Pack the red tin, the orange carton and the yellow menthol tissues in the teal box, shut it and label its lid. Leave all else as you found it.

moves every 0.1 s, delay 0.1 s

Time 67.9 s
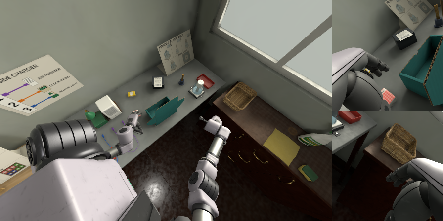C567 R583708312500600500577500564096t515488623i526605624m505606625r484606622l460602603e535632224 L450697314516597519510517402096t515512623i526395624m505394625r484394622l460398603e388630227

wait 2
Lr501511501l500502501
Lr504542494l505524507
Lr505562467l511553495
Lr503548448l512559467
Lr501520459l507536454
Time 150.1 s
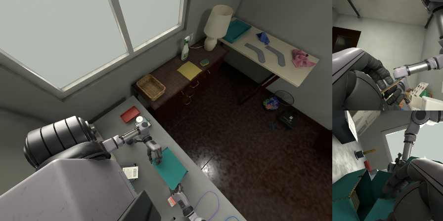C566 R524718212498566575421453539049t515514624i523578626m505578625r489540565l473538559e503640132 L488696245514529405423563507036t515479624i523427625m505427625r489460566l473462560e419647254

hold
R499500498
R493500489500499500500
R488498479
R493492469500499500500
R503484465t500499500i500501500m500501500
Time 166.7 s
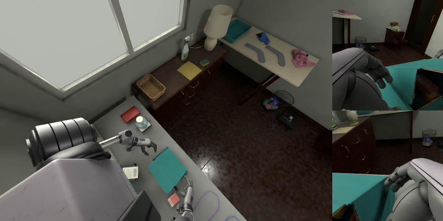C566 R533725214455575549579506561076t515501624i525592626m505593625r489540566l473538560e485636138 L478719260541567438412513455041t515481624i523424625m505425625r489460566l473462559e394632245

R499507500 L496487491503515487500t500495500i500502500m500503500r500500499
R500508500 L497488492503514488500t500499500m500501500r500500501
R500509500 L498489493502514487500t500499500m500502500r500500501
R500509500 L499490494502514487500t500499500m500500499
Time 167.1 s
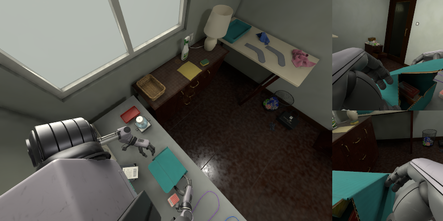C566 R532728214455575550579506561077t516500624i525592626m505593625r489540566l473538560e486637139 L476713256540563433408531475036t515479624i523427625m505428625r489460566l473462559e393632251

R499510499 L499491495502514487500t500499500m500500499
R498510499499500500500t498503501 L499490495502514487500m500499500r500500499
Rt497504501 L499491495502514487500m500500501
Rt496505501i500503500 L500491496502514487500
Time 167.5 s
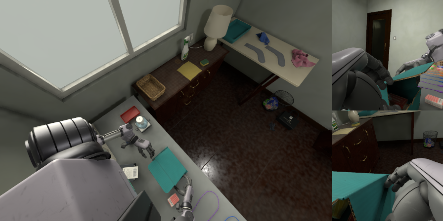C566 R533728214455574551578505562078t517498624i524590626m505593625r489540566l473538560e487638139 L476709253537558428413549495036t515479624i523428625m505428625r489460566l473462559e396635254

Rt496506500i500504499 L500493496501514487500
Rt495507500 L500493497501514487500
Ri500504499 L500494497500514487500
R497509499t494507500i500504500 L500495497500514487500
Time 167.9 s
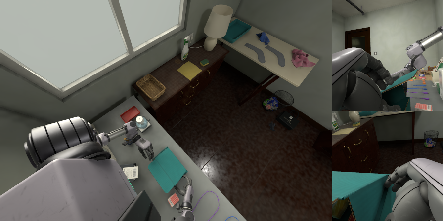C566 R533728214455574550578505563078t518498624i525591625m505593625r489540566l473538560e488638139 L476705251533554423425565513036t515479624i523428625m505428626r489460566l473462559e402639257

Rt494508500 L501496496499514487500
Rt493508500i500504500 L502497497498513488500
L501498498499508492500
Rt492508501 L501499500
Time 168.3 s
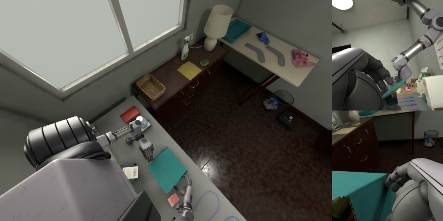C566 R533728214455574550578505562078t517500624i525592625m505593625r489540566l473538560e488638139 L476704249527548416441577525036t515479624i523428625m505428626r489460566l473462559e411644259

Ri500503501 L499500500500501500500
Rt492509501
Rt491509500
L500499500
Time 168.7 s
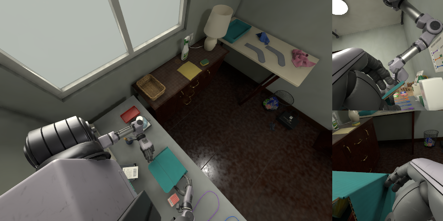C566 R533728214455574550578505562077t517500625i525592626m505593625r489540566l473538560e487638139 L476703249526547416445579527036t515479624i523428625m505428626r489460566l473462559e413644259

Ri500504499 L504499496
R498511501t490509500 L508500491
L511500488
R498511500t490510500 L511500488
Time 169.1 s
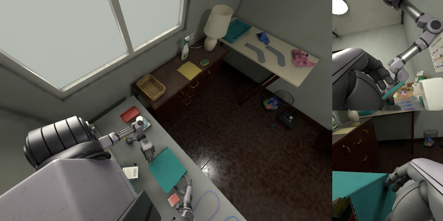C566 R533728214455573550578506562077t517500624i525592626m505593625r489540566l473538560e487638139 L478703247526547416444579526036t515479624i523428625m505428626r489460566l473462559e413645258

L510500488
Rt489511500 L510500489
L506500493
hold
